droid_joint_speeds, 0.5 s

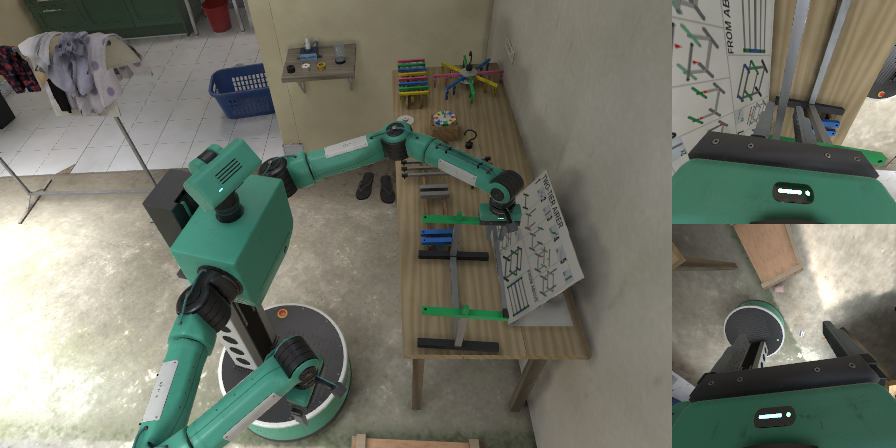R joints 108 77 -87 129 -74 103 -127, 405 -360 255, 0 0 -100, 0 -100 0, 110. L joints 102 28 -99 57 101 -92 -50, 764 261 222, 0 0 -100, -98 -20 0, 28. Torso joints 581. Base. Camera 706 -694 1340, -29 60 -75, 94 31 -11

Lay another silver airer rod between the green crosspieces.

[0.00, 0.00, 0.00, 0.00, 0.00, 0.00, 0.00, 0.00, 0.05, -0.01, -0.03, -0.01, 0.04, -0.02, -0.01, 0.75, 0.002, 0.000, 0.000, 0.000]
